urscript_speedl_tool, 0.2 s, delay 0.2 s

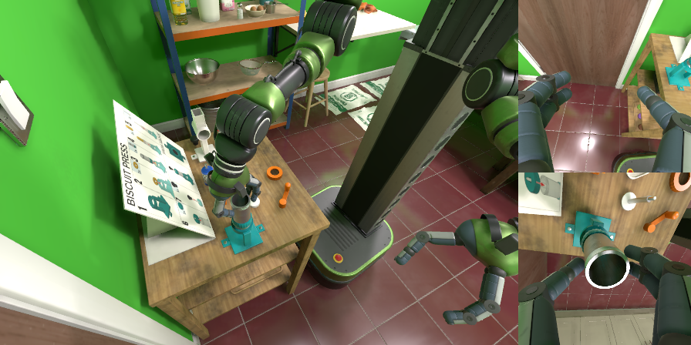R -41 485 321, 14 98 15, 71 -21 67, 49, tips 0 -33 146, 12 32 147, -12 33 147. L 287 420 118, -74 57 -35, -43 0 90, 82, tips 0 50 146, 12 -49 147, -12 -49 147. Base. Camera 662, 1 76 66, 100 -1 0

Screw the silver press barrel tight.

speedl(in_tool([0.006, 0.000, -0.001, 0.00, -0.46, 1.94]), a=5) # right
rq_move(197) # right
set_thumb([0.000, 0.012, -0.004]) # right
set_index([0.000, -0.006, -0.005]) # right
set_middle([0.000, -0.007, -0.005]) # right
speedl(in_tool([0.000, 0.000, 0.000, 0.00, 0.00, 0.00]), a=5) # left
rq_move(88) # left
set_thumb([0.000, 0.000, 0.000]) # left
set_index([0.000, 0.000, 0.000]) # left
set_middle([0.000, 0.000, 0.000]) # left
set_base([0.000, 0.000, 0.00])
